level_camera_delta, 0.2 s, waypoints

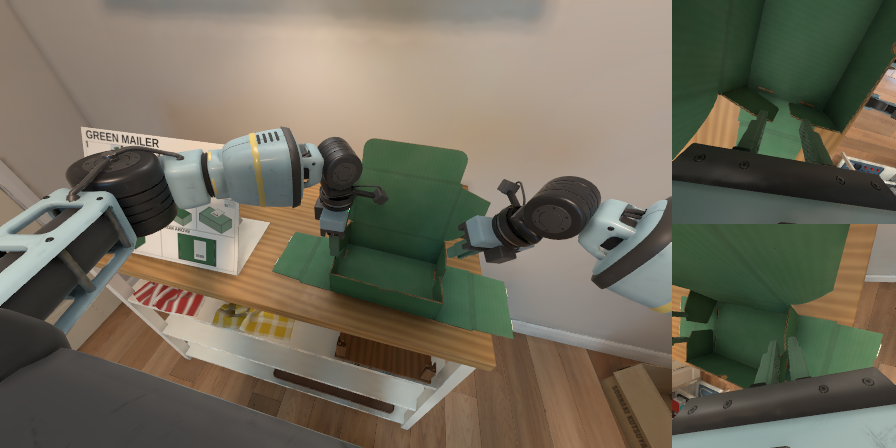R 254 421 351, -28 89 36, 96 26 11, 13. L 2 450 405, -1 100 0, -20 0 -98, 45. Base. Head 15 44. Camera 532, 0 69 72, 100 0 0

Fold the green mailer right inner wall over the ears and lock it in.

R523500490485511496532 L499508499499500501501
